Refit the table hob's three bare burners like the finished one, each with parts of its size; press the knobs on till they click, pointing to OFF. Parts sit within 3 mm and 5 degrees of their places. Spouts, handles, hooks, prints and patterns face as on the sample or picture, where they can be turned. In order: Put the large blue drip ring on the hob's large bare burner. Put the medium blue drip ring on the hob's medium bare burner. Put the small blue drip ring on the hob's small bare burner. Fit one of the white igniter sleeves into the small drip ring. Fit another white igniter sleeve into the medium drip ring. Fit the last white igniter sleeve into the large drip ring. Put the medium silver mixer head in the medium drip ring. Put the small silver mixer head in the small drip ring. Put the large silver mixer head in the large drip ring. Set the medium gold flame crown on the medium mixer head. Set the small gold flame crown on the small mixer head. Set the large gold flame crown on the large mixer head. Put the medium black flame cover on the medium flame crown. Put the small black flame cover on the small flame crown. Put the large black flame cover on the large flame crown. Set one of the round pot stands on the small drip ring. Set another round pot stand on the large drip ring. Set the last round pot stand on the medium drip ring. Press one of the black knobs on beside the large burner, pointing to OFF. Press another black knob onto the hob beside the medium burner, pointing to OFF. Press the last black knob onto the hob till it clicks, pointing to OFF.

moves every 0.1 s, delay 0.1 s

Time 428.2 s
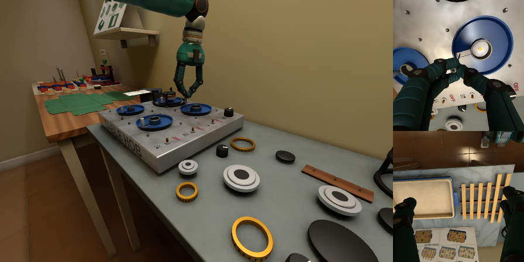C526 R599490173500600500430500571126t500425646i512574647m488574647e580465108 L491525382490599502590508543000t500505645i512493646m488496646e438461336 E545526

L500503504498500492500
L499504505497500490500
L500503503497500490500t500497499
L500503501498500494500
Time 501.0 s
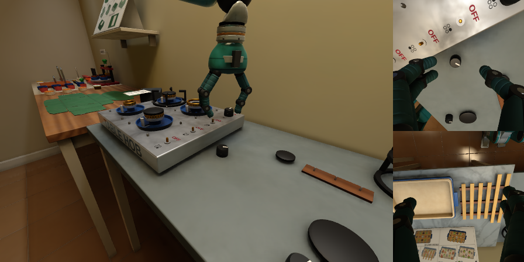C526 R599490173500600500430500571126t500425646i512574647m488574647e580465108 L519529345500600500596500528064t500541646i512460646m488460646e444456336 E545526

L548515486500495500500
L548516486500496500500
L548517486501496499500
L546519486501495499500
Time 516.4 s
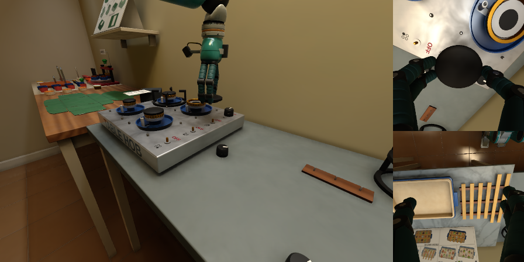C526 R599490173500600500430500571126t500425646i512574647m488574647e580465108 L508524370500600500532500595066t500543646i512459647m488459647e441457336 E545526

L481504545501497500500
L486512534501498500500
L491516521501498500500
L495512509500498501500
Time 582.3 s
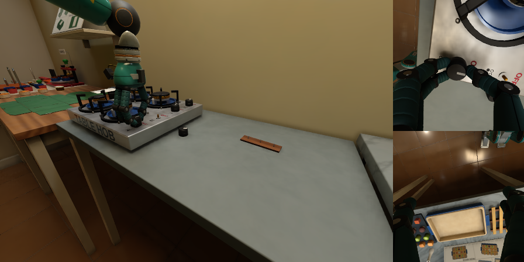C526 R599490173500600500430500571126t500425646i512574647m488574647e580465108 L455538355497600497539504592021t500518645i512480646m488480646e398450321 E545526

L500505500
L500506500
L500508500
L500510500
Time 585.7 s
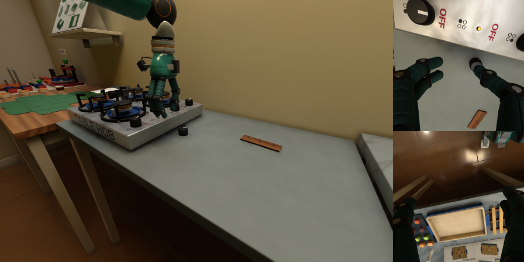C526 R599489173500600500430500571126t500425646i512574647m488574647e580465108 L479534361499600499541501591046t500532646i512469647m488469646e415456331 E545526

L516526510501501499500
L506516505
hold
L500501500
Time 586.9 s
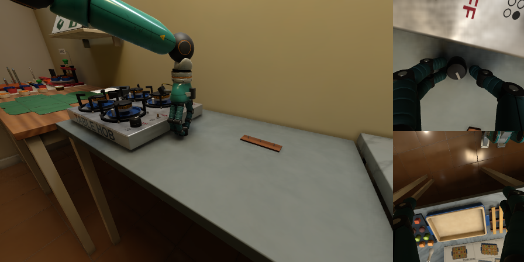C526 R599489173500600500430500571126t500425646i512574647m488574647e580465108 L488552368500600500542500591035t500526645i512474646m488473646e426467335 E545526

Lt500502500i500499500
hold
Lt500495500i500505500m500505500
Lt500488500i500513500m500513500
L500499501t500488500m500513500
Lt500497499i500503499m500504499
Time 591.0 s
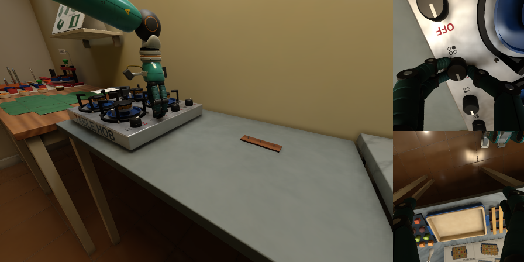C526 R599490173500600500430500571126t500425646i512574647m488574647e580465108 L466538373502600497443503582021t500519644i512481646m488481646e410456329 E545526

L500505500
L500507500
L500509500
L500511500
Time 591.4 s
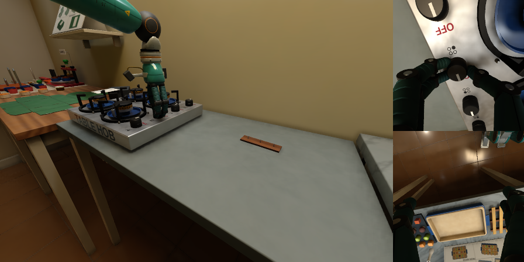C526 R599490173500600501430500571126t500425646i512574647m488574647e580465109 L466539373502600498443503582021t500519644i512481646m488481646e411457329 E545526

L500513499
L500514499
L500515499
L499516499
L499516500
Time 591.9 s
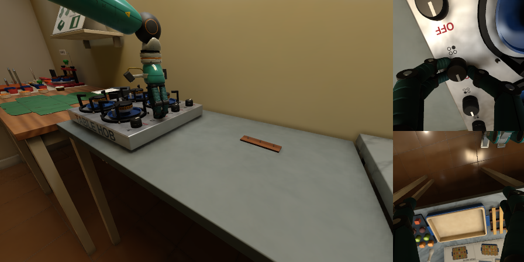C526 R599490173500600501430499571126t500425646i512574647m488574647e580465109 L466539373502600498443503582021t500519644i512481646m488481646e411457330 E545526

L500516500
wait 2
L500510499
L500505499
L500503500
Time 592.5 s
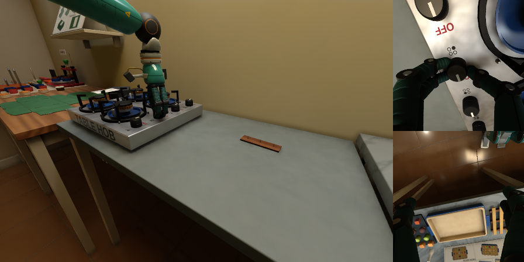C526 R599490173500600500430500571126t500425646i512574647m488574647e580465109 L466539373502600498443503582021t500519644i512481646m488481646e411457330 E545526

L500501500
L500500500
hold
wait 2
Lt500479491i500518494m500518494
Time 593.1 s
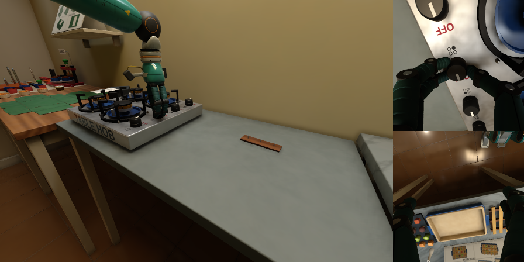C526 R599489173500600501430500571126t500425646i512574647m488574647e580465108 L466539373502600498443503582021t500519644i512481646m488481646e410457329 E545526

L500500500t500493497i500506498m500506498
Lt500501500i500499500m500499500
L500499500t500502500i500498500m500498500
L500496500t500503500i500497500m500497500
L500491500t500503500i500496500m500496500
L499485499t500513501i500488500m500488500
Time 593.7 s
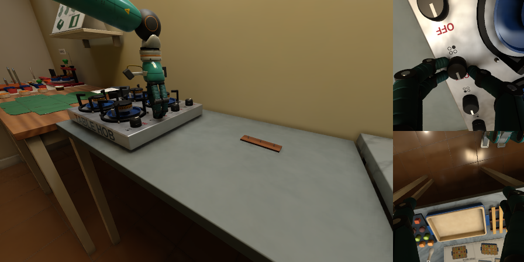C526 R599490173500600501430500571126t500425646i512574647m488574647e580465108 L466537373502600498443503582028t500522644i512477647m488477646e410456329 E545526

L498480497t500520501i500481500m500481500
L496474495501499500500i500483500
L493469493t500511500
L489468490501500501500m500495500
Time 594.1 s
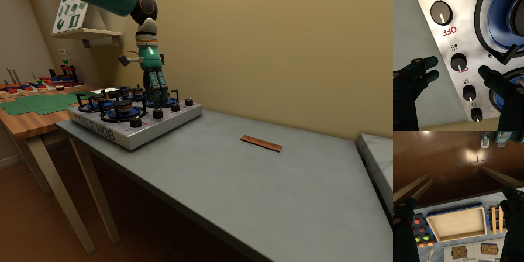C526 R599490173500600500430500571126t500425646i512574647m488574647e580465108 L465527371502600499443502582064t500541645i512460647m488460647e408453327 E545526

L489471488
L489479489500500501500
L490487491500500501500
L494494494
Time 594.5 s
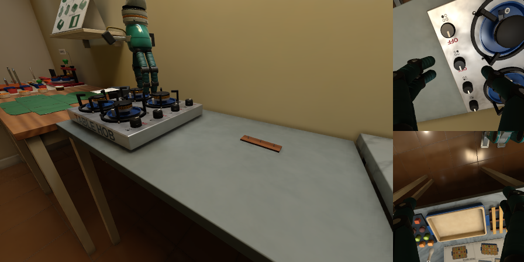C526 R599490173500600500430500571126t500425646i512574647m488574647e580465108 L460516367501600500443500582070t500544645i512457647m488457647e401447322 E545526

hold
hold
hold
hold
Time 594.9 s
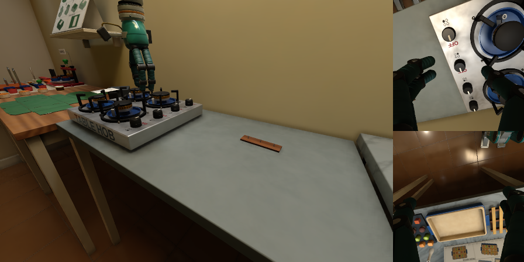C526 R599490173500600500430500571126t500425646i512574647m488574647e580465108 L459515365500600500443500582070t500544645i512457647m488457647e400446321 E545526

L500500500
hold
hold
hold
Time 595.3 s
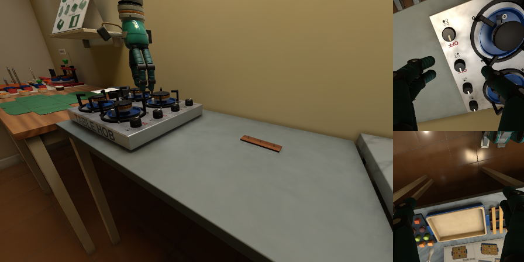C526 R599490173500600500430500571126t500425646i512574647m488574647e580465108 L459515365500600500443500582070t500544645i512457647m488457647e400446321 E545526

hold
hold
hold
hold
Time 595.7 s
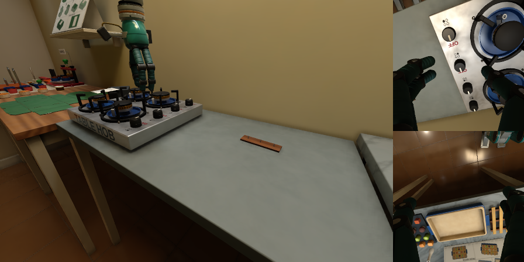C526 R599490173500600500430500571126t500425646i512574647m488574647e580465108 L459515366500600500443500582070t500544645i512457647m488457647e400446321 E545526

done
